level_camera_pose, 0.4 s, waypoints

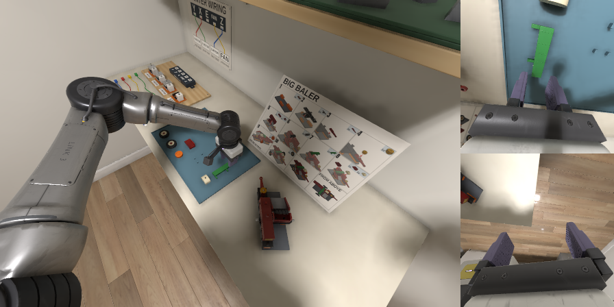R 351 285 -118, 0 100 0, 83 0 -55, 94. L -4 551 378, 0 100 0, -61 0 79, 34. Base. Head 34 54. Camera 603, 0 81 59, 100 0 0
R588571220500600500583500445094 L499638344500600500439500579034 B500500500 E500500

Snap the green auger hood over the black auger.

L499646344500600500439500579034
